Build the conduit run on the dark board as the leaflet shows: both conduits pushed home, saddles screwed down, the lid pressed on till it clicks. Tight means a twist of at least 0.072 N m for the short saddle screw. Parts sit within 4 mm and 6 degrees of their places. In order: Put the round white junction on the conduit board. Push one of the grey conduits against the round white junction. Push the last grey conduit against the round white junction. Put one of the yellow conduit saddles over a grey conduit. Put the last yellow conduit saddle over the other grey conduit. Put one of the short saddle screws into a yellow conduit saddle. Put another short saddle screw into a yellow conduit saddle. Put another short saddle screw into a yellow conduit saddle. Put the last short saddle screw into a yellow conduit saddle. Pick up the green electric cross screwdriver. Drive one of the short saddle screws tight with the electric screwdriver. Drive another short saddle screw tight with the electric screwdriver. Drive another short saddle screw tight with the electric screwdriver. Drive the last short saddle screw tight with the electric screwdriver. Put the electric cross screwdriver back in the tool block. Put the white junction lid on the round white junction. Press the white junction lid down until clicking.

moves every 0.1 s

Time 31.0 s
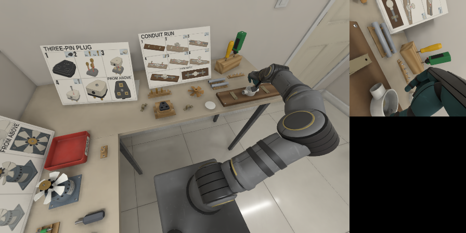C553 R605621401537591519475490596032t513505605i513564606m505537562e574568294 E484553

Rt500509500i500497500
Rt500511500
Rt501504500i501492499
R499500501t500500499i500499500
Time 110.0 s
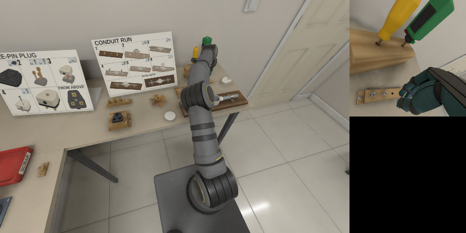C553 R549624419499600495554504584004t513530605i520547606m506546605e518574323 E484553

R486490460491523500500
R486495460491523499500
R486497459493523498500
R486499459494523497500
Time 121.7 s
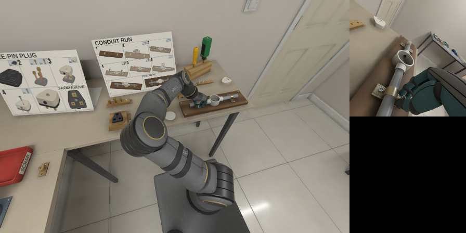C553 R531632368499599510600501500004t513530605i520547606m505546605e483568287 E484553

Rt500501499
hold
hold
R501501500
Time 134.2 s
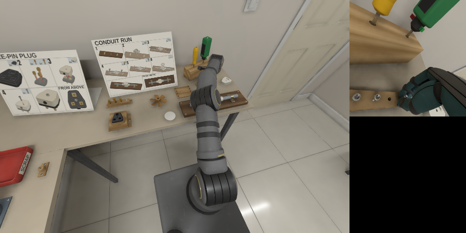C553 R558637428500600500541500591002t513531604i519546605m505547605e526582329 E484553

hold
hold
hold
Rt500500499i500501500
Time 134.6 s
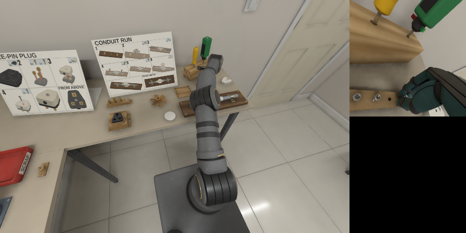C553 R558637428500600500541500591002t513532605i519546605m505547605e526583329 E484553

Rt500499500i500502500m500501500
Rt500498500i501503500m500502500
hold
Ri501503500
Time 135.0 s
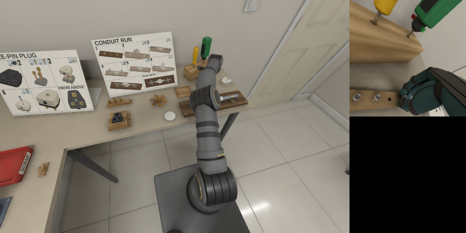C553 R558637428500600500541500591005t513531604i520548605m505548605e526583329 E484553

hold
Rt500498500
hold
Ri499500500
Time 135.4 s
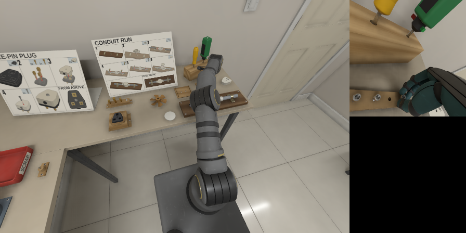C553 R558637428500600500541500591007t513529604i520549605m505548605e526583329 E484553

Rt500499501
hold
hold
Rt500499500
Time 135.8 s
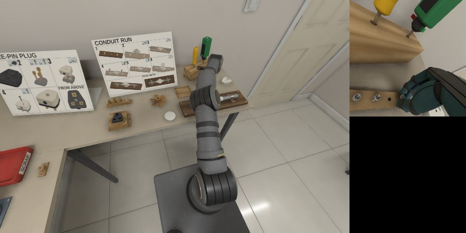C553 R558637428500600500541500591007t513530605i520549605m505549605e526583329 E484553

Rt500498500i500502500m500502500
Rt500496500i500503500m500504500
Rm500504500
Rt500496500
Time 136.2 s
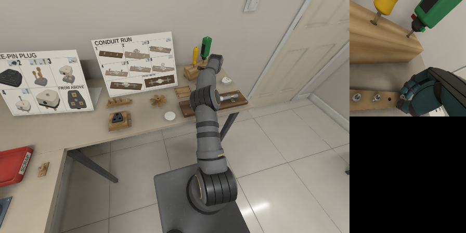C553 R558637428500600500541500591012t513527604i520552605m505552605e526583329 E484553

Rt500496500
R500498500
R500494500
R501488500
R501482500t500501500
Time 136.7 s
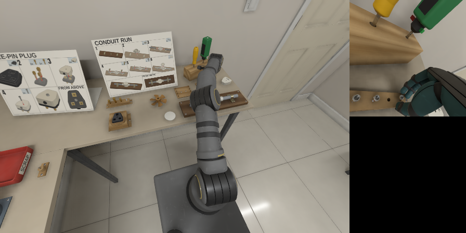C553 R558637428500600500541500591015t513524604i520552605m505553605e526582329 E484553

R501476501501500500500
R501471502
R501473501502500499500
R500482501501500499500
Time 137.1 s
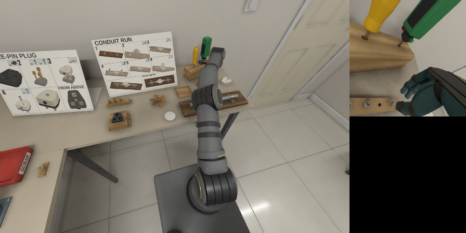C553 R558628429500600501541499591014t513525604i520552605m505553605e528581328 E484553

hold
hold
hold
hold
R497503499501500493500
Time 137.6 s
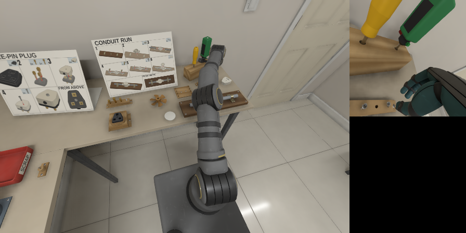C553 R558626429501600501541498591014t513526604i520552605m505553605e527580328 E484553

R493507499501500486500
R490510499502500479500
R489511499502500477500e460509497
R489511499502500476500
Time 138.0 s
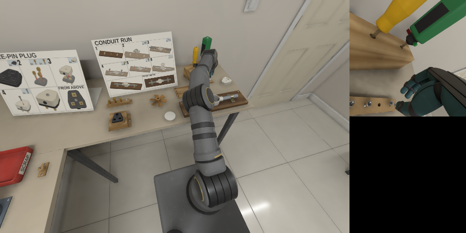C553 R556629429520598503540489591014t513526604i520552605m505553605e518580327 E484553

R489510499501500478500
R492506499501500484500
hold
hold
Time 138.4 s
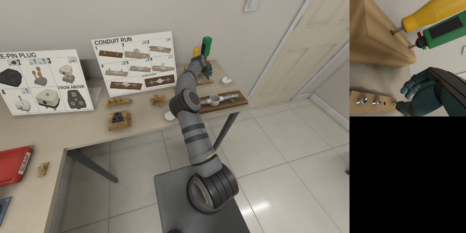C553 R554630428539592504537480591014t513526604i520552605m505553605e509585326 E484553

R500501500500500499500
hold
hold
R503505500501500499500
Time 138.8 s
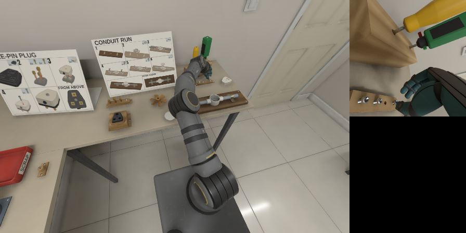C553 R554631428540592505537480591014t513526604i520552605m505553605e508585326 E484553

R505511500501500498500
R506514500
R506513500
R505510500
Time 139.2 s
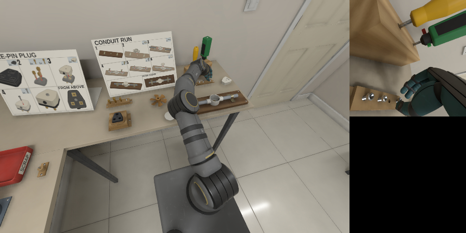C553 R555634429541591505536478591014t513526604i520552605m505553605e508587326 E484553

R504507500
hold
hold
R501501500
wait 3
R501502500
Rt500499501
hold
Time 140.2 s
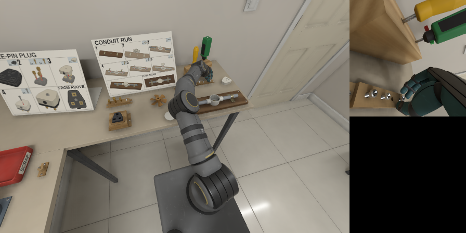C553 R556636429541591505537478590014t512526604i520552605m505553605e508587327 E484553

hold
R502502501
Rt501498500
hold
Rt501498500
hold
R501503500
Rt501498501
hold
R502503500
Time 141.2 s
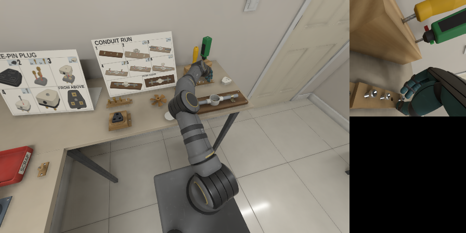C553 R556636429541591505536478591014t513526605i520552605m505553605e508587327 E484553

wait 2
Rt500505500i500496500m500495500
hold
Rt500505500i500496500m500495500
Rt501502500i501500500m500499500
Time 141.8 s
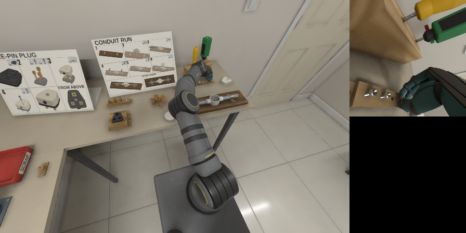C553 R556636429541591505537478590005t511531605i520549605m506548605e508587327 E484553

Ri500499500
Rt501501500m500499500
R500501501
R499499501
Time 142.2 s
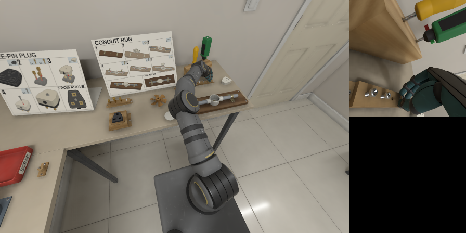C553 R556636429541591505537478590004t511531605i520548605m506548605e508587327 E484553

R499496500t502502500
R498494500500500502500
R500491500499500507500i500499500
R502489500499500514500t500502500
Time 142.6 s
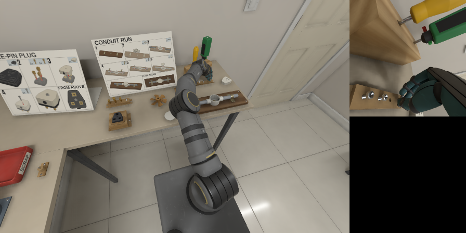C553 R556635429538593505537480591004t513532605i520549606m506547605e509586327 E484553

R504487500498500519500
R504486500498500522500t500501499
R504485501498500523500t500501499
R504485501499500523500
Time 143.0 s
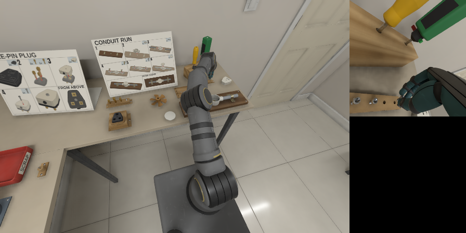C553 R556631429514599502541492591004t512532605i520548606m506547605e518581327 E484553

R504487501499499519500
hold
hold
R500499500500500502500
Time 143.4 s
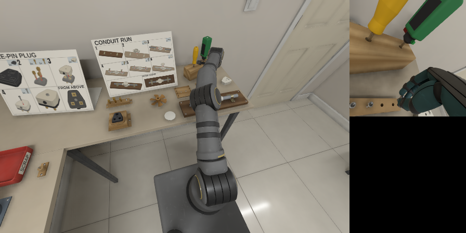C553 R556628429501600502541498591004t512532604i520548606m506547605e526580328 E484553

hold
hold
R495490487496507501500
R489482474493515501500
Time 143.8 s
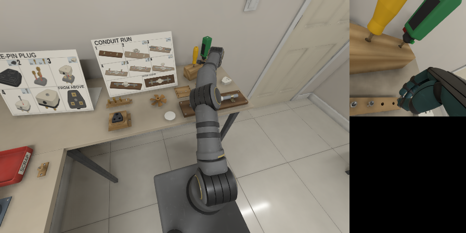C553 R556627427500600500544500590004t512532604i520548606m506547605e525580327 E484553

R484479463491521501500
R482483459490523501500
R483490458490523500500
R483495458491523499500
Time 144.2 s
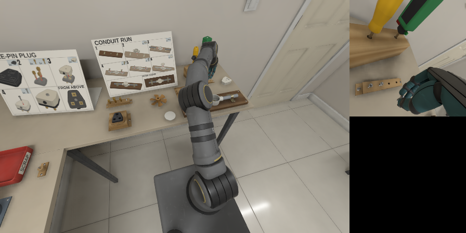C553 R550622414498599490565509576004t512532604i520548606m506547605e516573322 E484553

R483498458493523498500
R482499458495523497500e466492480
R482499458497523497500e465493478
R482499458499523496500
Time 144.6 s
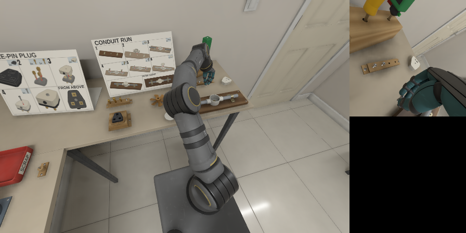C553 R544622400497599486582511556004t512532604i520548606m506547605e506570315 E484553

R482499457501523496500
R482500457503523496500
R483500456505523496500
R483501456507523497500
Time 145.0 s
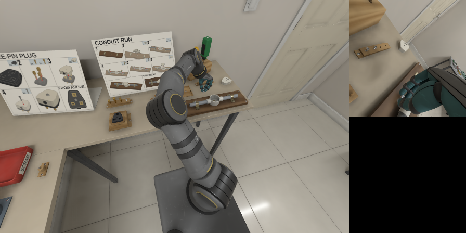C553 R539622388497599490593506536004t512532604i520548606m506547605e495567305 E484553

R483503456509523497500
R482506456510523498500
R483512458512521499500
R485517463512519500500
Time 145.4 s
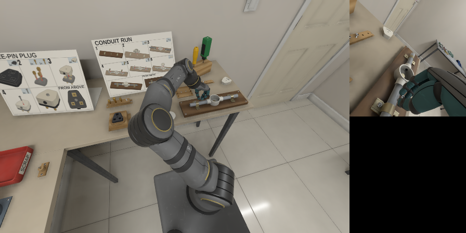C553 R533624372498600504600501510004t512532604i520548606m506547605e486567292 E484553

R491515474509513500500
hold
R499503496501503500500
hold
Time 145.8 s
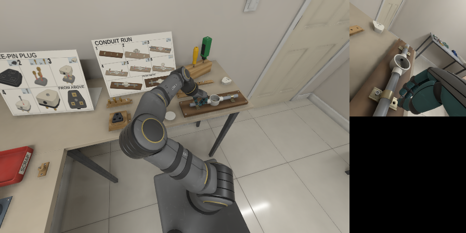C553 R531627368499599511600501501004t512532604i520548606m506547605e482568286 E484553

R500500500
hold
R501502500
R501507500
R501510500
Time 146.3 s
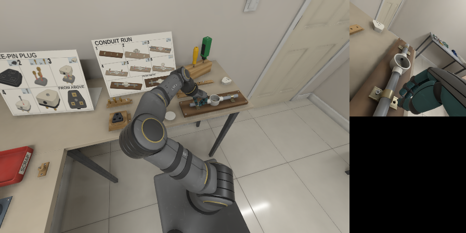C553 R531628368499599510600501501004t512532604i520548606m506547605e482568286 E484553

R501510500
R501507500
R500504501
hold
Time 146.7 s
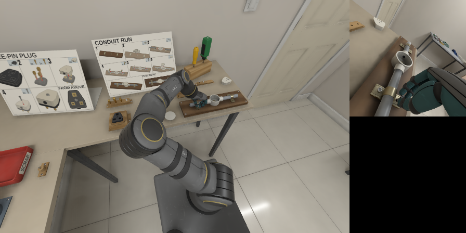C553 R531631368499599510600501501004t512532604i520548606m506547605e482569287 E484553

hold
R501500500
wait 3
R501501501
R501502501
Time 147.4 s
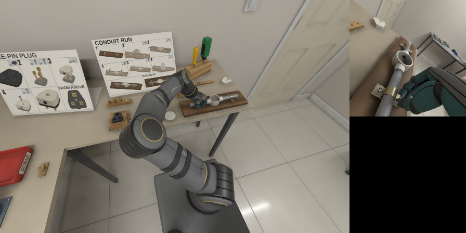C553 R531631368499599510600501501004t512532604i520548606m506547605e482569287 E484553

R501503501
hold
R501501500
hold
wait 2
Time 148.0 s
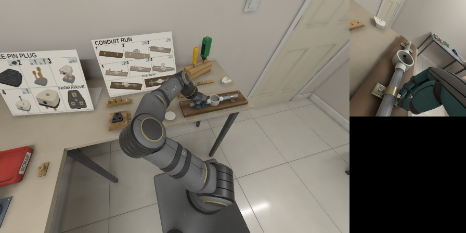C553 R531632368499599510600501501004t512532604i520548606m506547605e482569287 E484553

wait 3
R501501500
R501502500
hold
R501501501
hold
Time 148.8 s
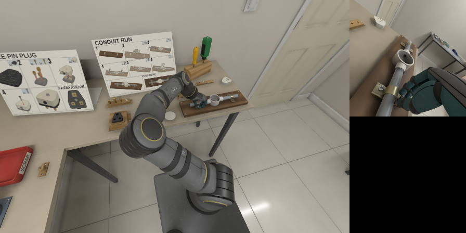C553 R531632368499599510600501501004t512532604i520548606m506547605e482569287 E484553

hold
hold
Rt499503499i500498499m500499499
R500501500
Rt500501500i500499500m500499500
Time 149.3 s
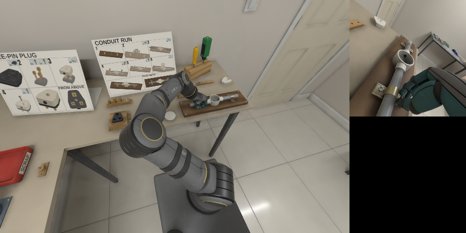C553 R531633368499599510600501501003t512532604i520548605m506547605e482569287 E484553

Rt501499500i500501500m500501500
Rt501498500i500502500m500502500
Rt501497500i500503500m500503500
Rt500497500i500504500m500503500
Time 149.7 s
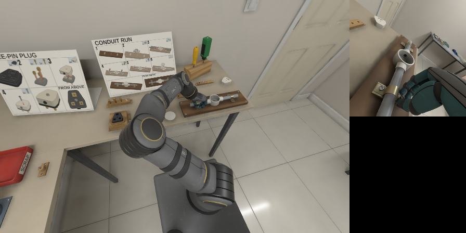C553 R531633368499599510600501501006t512530604i520550605m506549605e482569287 E484553

Rt500496500m500504500
hold
R501499500
R501496500
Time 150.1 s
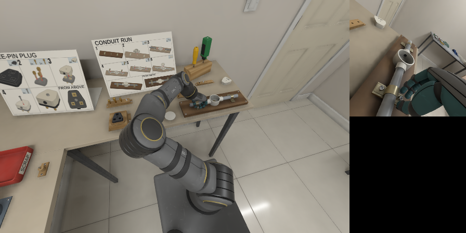C553 R531633368499599510600501501013t512527604i520553605m506552605e482569287 E484553

R501491500
R501486500
R501481500i500499500
R500475501
